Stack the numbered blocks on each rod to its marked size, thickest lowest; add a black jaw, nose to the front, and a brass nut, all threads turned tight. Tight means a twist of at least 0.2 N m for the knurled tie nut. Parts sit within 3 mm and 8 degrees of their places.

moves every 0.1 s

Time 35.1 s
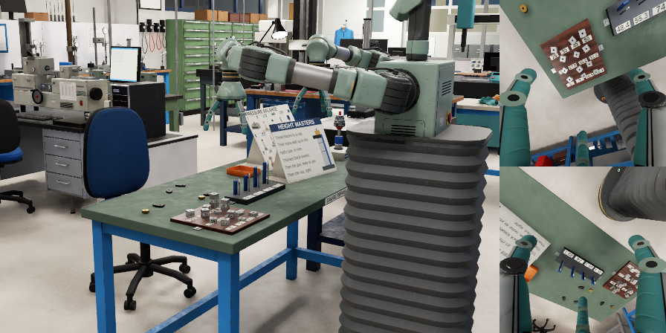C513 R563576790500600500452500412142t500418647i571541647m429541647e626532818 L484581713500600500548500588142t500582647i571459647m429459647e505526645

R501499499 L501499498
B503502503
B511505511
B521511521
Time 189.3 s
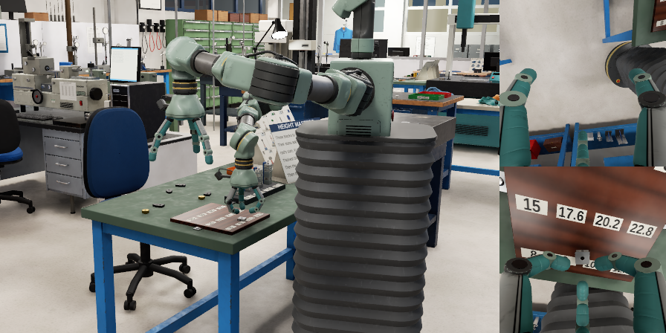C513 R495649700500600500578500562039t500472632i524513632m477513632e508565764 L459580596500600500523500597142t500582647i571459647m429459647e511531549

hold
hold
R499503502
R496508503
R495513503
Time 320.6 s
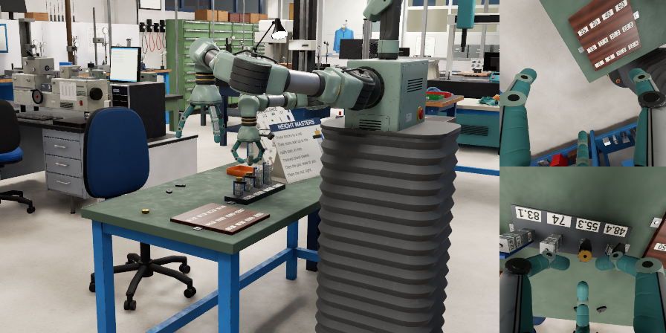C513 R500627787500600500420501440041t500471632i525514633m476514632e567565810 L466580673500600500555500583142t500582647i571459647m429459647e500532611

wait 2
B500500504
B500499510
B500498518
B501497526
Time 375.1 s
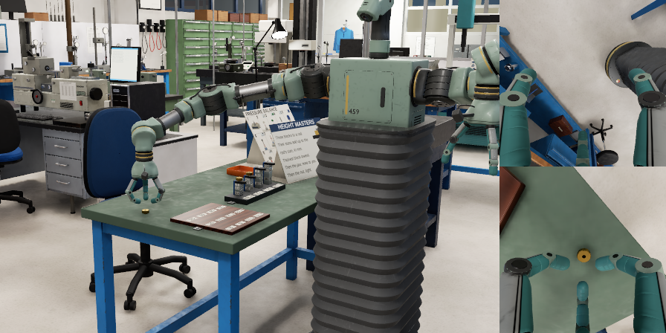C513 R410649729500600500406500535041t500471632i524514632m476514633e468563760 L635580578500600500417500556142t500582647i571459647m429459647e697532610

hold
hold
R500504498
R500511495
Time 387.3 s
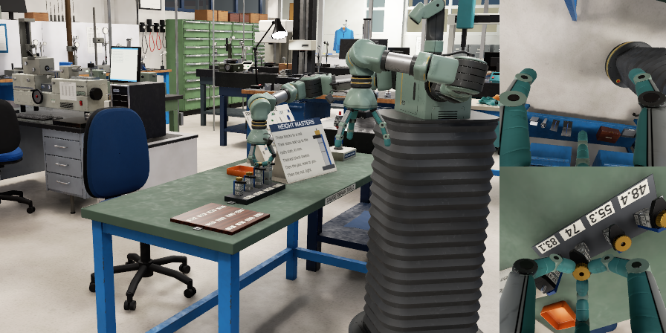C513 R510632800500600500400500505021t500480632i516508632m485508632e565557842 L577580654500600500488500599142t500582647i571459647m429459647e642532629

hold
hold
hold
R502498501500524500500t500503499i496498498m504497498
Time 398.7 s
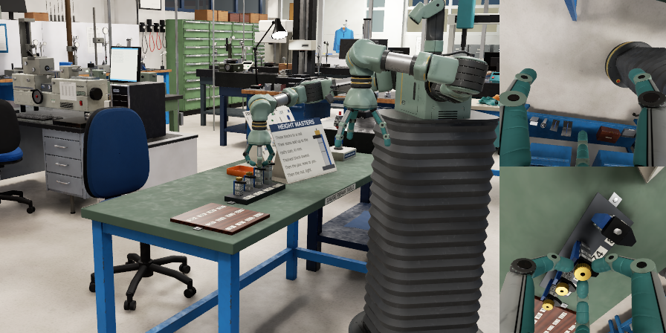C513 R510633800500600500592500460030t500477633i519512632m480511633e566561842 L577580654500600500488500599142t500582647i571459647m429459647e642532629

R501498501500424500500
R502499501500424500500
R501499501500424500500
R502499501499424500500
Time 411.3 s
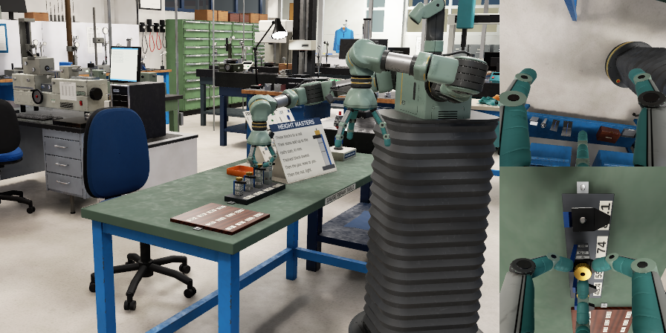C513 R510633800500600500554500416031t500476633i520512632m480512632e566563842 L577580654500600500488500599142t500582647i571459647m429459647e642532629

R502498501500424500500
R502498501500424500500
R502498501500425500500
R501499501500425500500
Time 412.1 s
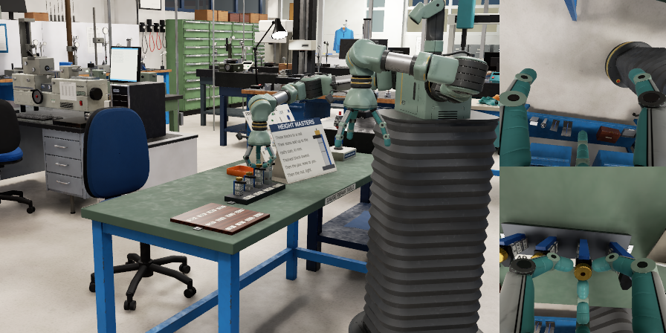C513 R510633800500600501579500562031t500476633i520512632m480512632e565557842 L577580654500600500488500599142t500582647i571459647m429459647e642532629

R501498501500425500500
R501499502500425500500
R501499502500425500500e498499494
R502499501500425500500
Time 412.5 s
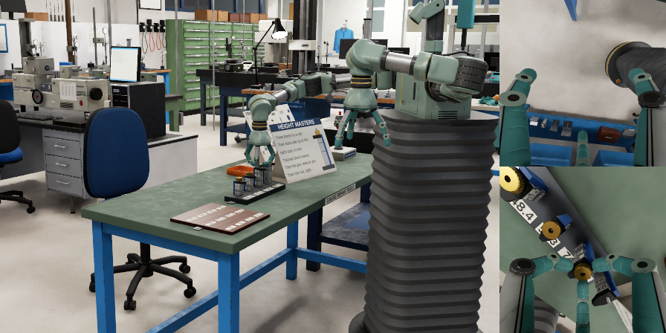C513 R510633800500600500507500600031t500476633i520512632m480512632e564555842 L577580654500600500488500599142t500582647i571459647m429459647e642532629

R502499501500424500500
R502499501500424500500
R501498502500424500500
R501498502500425500500
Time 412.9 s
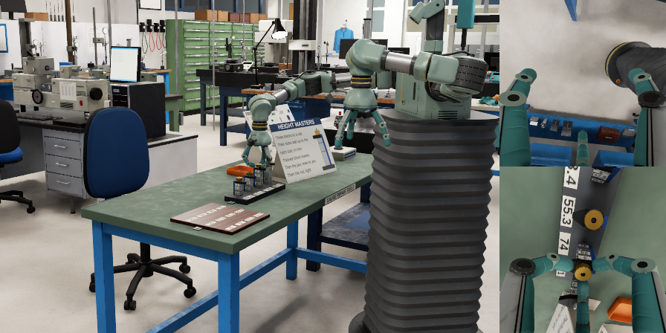C513 R510633800500600500431500572031t500476633i520512632m480512632e564553841 L577580654500600500488500599142t500582647i571459647m429459647e642532629

R500498504500426500500t500503500i498499500m502499500
R500499505500444500500t500506500i496498500m508495500
R500499505m504497500
R501499504500488500500t500504500i496498500m504497500
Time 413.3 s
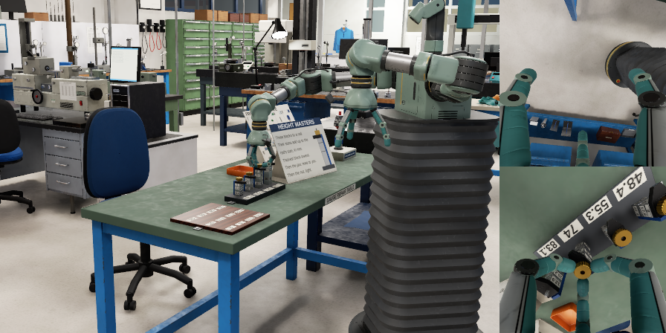C513 R510633800500600500402500518024t500480633i518511633m483510633e564552841 L577580654500600500488500599142t500582647i571459647m429459647e642532629

R501498504500500500500t500501499i498498499m502499499
R502499504500520500500t500509493i487492491m512493491
R503499504500542500500t500516487i479487481m520488482 L501498502
R504499503500561500500t500519485i475486476m522487478
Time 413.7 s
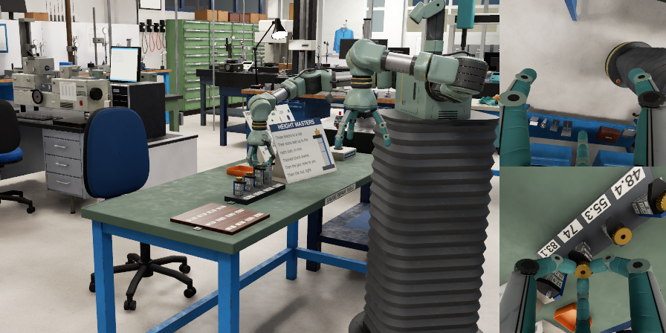C513 R510633801500600500404500528019t500481632i517509632m487508631e564552842 L577580654500600500488500599142t500582647i571459647m429459647e642532629

R504498503500571500500t500518487i475486478m521487481
R505498502500575500500i476486478
R505498502500576500500i477486479m521488481
R505498501500576500500t500517488i477487480m521488482e502511501
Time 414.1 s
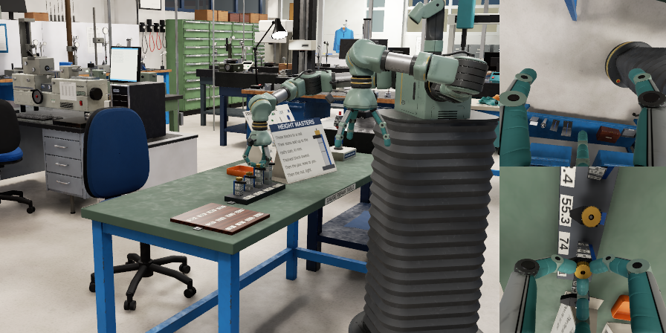C513 R510633800500600500443500582019t500482632i516510632m487507631e564553843 L577580654500600500488500599142t500582647i571459647m429459647e642532629

R505498500500576500500t500516488i478487480m520489483
R505498499500576500500i478487481
R504499499500576500500t500516489i479487481m519489484
R504499498500577500500
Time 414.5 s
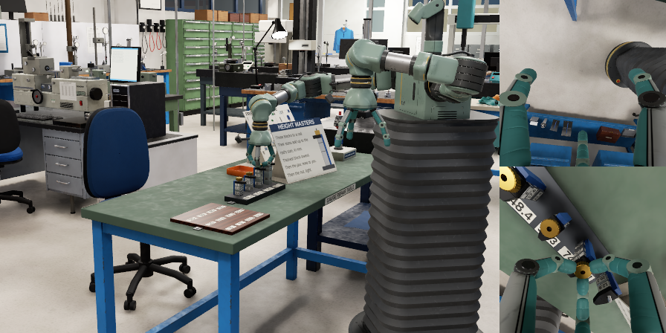C513 R511633800500600500531500595019t500482632i516509632m487507631e565556843 L577580654500600500488500599142t500582647i571459647m429459647e642532629

R503499498500577500500
R502499498500576500500t500515489i479488482m518490485
R502499498500576500500
R501499498500576500500
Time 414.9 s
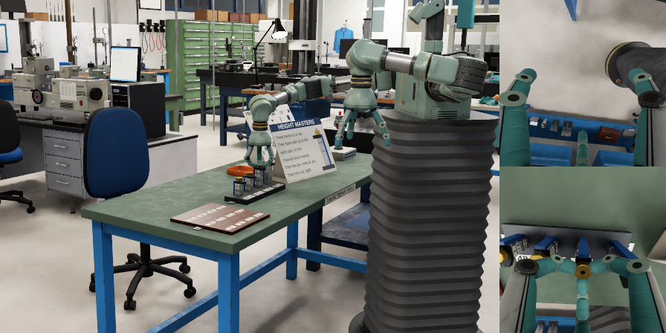C513 R511633799500600500586500551019t500482632i516509632m487507631e565559843 L577580654500600500488500599142t500582647i571459647m429459647e642532629

R500498498500576500500
R500498498500576500500
R499498499500576500500
R498498499500576500500
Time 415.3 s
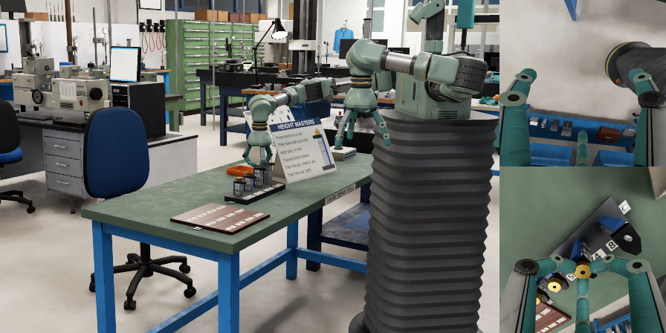C513 R510633799500600500592500462019t500482632i516510632m487507631e565561842 L577580654500600500488500599142t500582647i571459647m429459647e642532629

R498498500500576500500
R498498501500576500500
R498498501500577500500
R498498502500577500500e502513493
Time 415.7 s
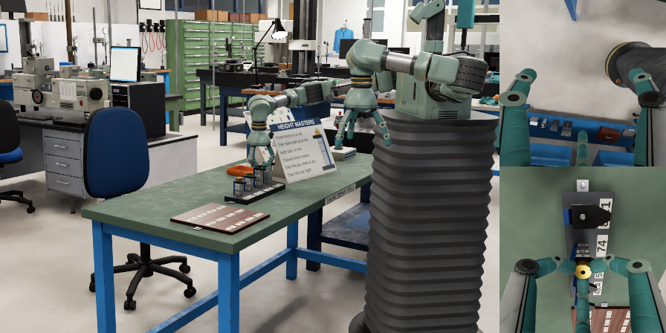C513 R509633799500600500535500406019t500482632i517509632m488508631e566564841 L577580654500600500488500599142t500582647i571459647m429459647e642532629

R498498503500576500500
R499498503500570500500i478488481m516489486
R500498503500563500500
R501498503500557500500m512487488
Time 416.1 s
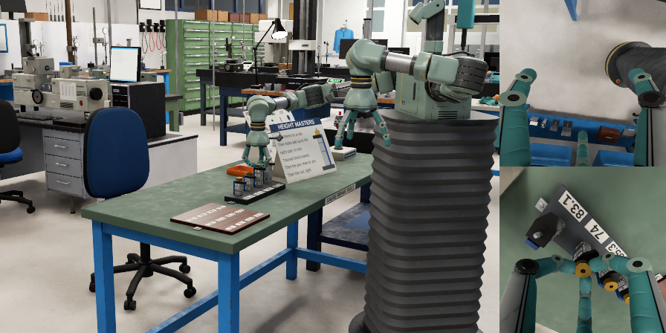C513 R509633800500600500459500409018t500482632i519507632m492510630e566567840 L577580654500600500488500599142t500582647i571459647m429459647e642532629

R502497503500554500500i476491482m511486489
R503497503500552500500i475492482m510485489
R503497503500551500500m509485489
R503498502500539500500t500514490i474494481
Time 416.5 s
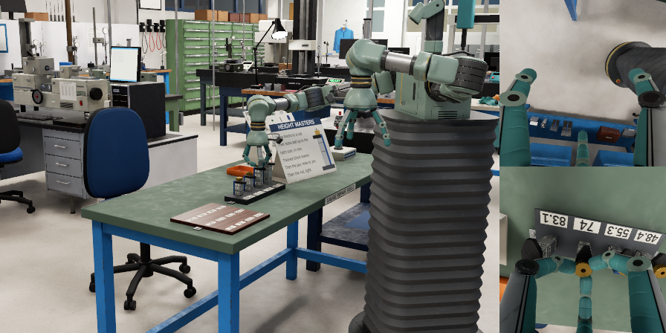C513 R509633801500600500416500446018t500482632i521506632m492509630e567570841 L577580654500600500488500599142t500582647i571459647m429459647e642532629

R503498501500524500500
Ri473495482m508486490
hold
R501498501i474496481m508483489
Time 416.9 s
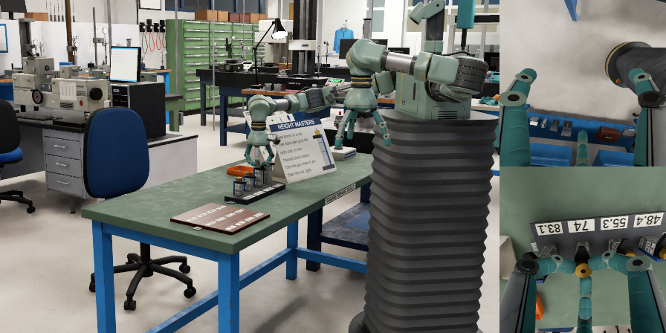C513 R509633801500600500407500463019t500482632i520505632m491510630e568571841 L577580654500600500488500599142t500582647i571459647m429459647e642532629

hold
hold
Rt500512491i477497484m508484490
Rt500505497i490498495m504494497
Rt500499500i500500501m500500501
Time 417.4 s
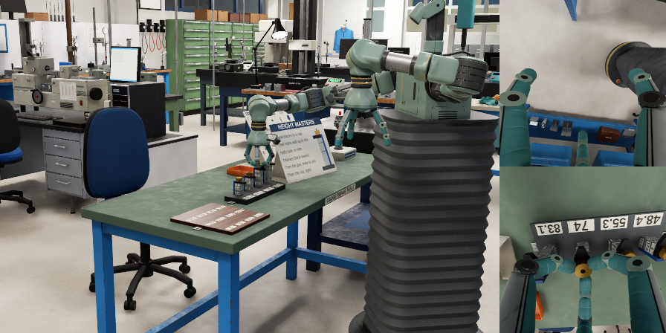C513 R509633801500600500407500463019t500481632i520505632m491510630e568571841 L577580654500600500488500599142t500582647i571459647m429459647e642532629

Rt500498500i501501500m498501500
Rt500497500i502502500m497502500
Rt500497499i502503499m496502499
Rt500491500i506507499m489505501
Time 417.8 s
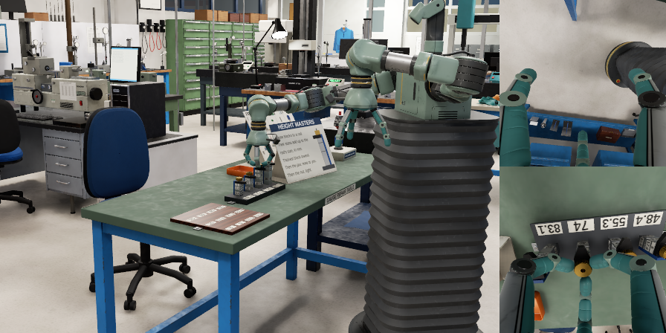C513 R509633801500600500407500464027t500477632i523507632m488512630e567571841 L577580654500600500488500599142t500582647i571459647m429459647e642532629

Rt500494500i505509500m488503502
Ri502506501m490502502
Ri499503500
hold
Ri498500500m498500500
R501498501
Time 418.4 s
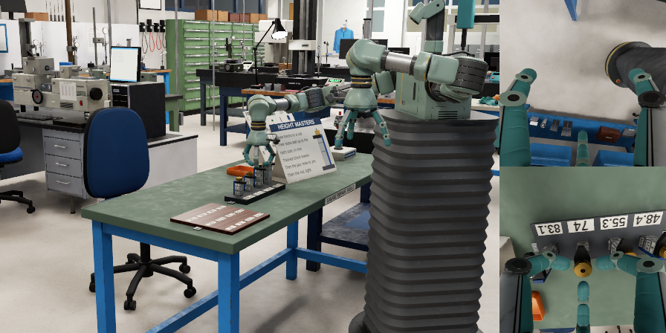C513 R509633801500600500407500464041t500472632i526514632m477515632e567571841 L577580654500600500488500599142t500582647i571459647m429459647e642532629

R501492501
R502484501
R502472501
R502462502
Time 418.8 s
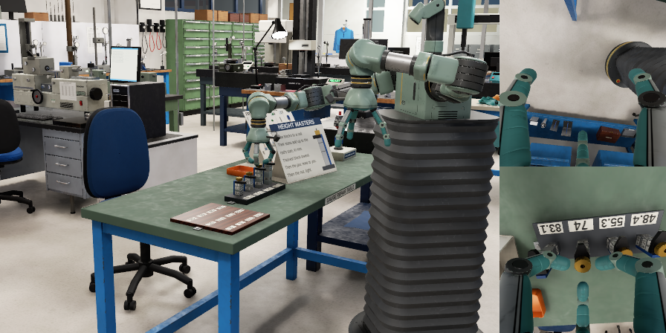C513 R509629801500600500407500464041t500472632i524514633m475515632e567569842 L577580654500600500488500599142t500582647i571459647m429459647e642532629

R501453502
R501448501
R501446501
R502445501
